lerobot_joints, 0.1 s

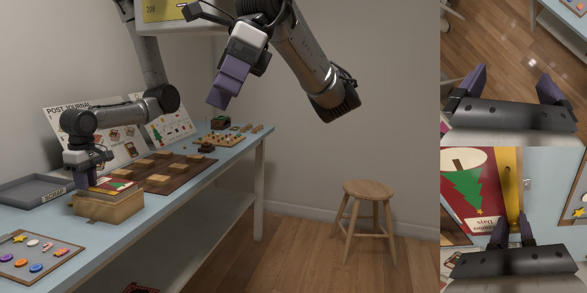R joints -14 -10 -8 104 -12 -92 75, 307 -129 99, 0 0 -100, 94 33 0, 23. L joints -18 29 26 143 42 -94 144, 330 380 383, 55 -8 -83, -63 -70 -34, 94. Torso joints 682. Base. Camera 758 720 443, -75 -61 -26, -63 78 -1
{"right_j1.pos": -13.7, "right_j2.pos": -10.3, "right_j3.pos": -7.6, "right_j4.pos": 103.9, "right_j5.pos": -11.8, "right_j6.pos": -91.5, "right_j7.pos": 75.3, "right_grip.pos": 24, "left_j1.pos": -18.4, "left_j2.pos": 29.0, "left_j3.pos": 25.7, "left_j4.pos": 143.1, "left_j5.pos": 42.4, "left_j6.pos": -94.1, "left_j7.pos": 144.1, "left_grip.pos": 100, "t1.pos": 681.5, "forward.pos": 0.0, "left.pos": 0.0, "turn_left.pos": 0.0}

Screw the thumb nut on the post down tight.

{"right_j1.pos": -13.6, "right_j2.pos": -10.3, "right_j3.pos": -7.7, "right_j4.pos": 103.9, "right_j5.pos": -11.7, "right_j6.pos": -91.5, "right_j7.pos": 75.1, "right_grip.pos": 34, "left_j1.pos": -18.4, "left_j2.pos": 29.0, "left_j3.pos": 25.7, "left_j4.pos": 143.1, "left_j5.pos": 42.4, "left_j6.pos": -94.1, "left_j7.pos": 144.1, "left_grip.pos": 100, "t1.pos": 681.6, "forward.pos": -0.1, "left.pos": 0.0, "turn_left.pos": 0.0}
